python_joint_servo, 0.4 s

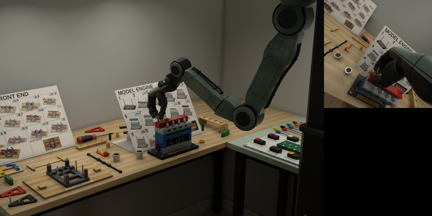R joints -16 16 107 -10 -87 14, 638 147 1005, 0 0 -100, 100 0 0, 17, tips 20 37 149, 30 72 150, 8 72 150, -14 49 72. Torso joints 748. Base. Camera -926 1419 1648, 74 -61 -29, -64 -77 0
arm.servo_j([-0.284, 0.271, 1.873, -0.169, -1.516, 0.237])
arm.gripper.move(0.017)
arm.move_thumb(0.020, 0.037, 0.149)
arm.move_index(0.030, 0.072, 0.150)
arm.move_middle(0.008, 0.072, 0.150)
arm.move_ring(-0.014, 0.049, 0.072)
torso.move(0.748)
base.move(0.000, 0.000, 0.000)

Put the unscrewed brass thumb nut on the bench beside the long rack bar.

arm.servo_j([-0.284, 0.274, 1.877, -0.169, -1.522, 0.235])
arm.gripper.move(0.002)
arm.move_thumb(0.020, 0.046, 0.146)
arm.move_index(0.030, 0.069, 0.149)
arm.move_middle(0.008, 0.067, 0.148)
arm.move_ring(-0.014, 0.050, 0.069)
